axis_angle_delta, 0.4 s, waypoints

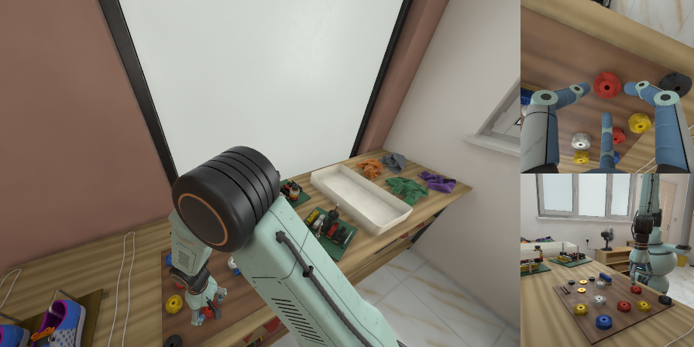R 330 236 71, -1 -1 -100, 17 99 -1, 57, tips 0 -36 146, 31 19 146, -32 18 146. Base. Camera 49 172 780, 73 -36 -58, -44 -90 0

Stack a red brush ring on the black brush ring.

position: 0.0 -0.2 -2.3; rotation: 1.00 -0.05 0.04 0.2; gripper: 5.7; thumb: 0.0 0.1 0.0; index: 0.0 0.0 0.0; middle: 0.1 0.0 0.0
base: 0.0 0.0 0.0
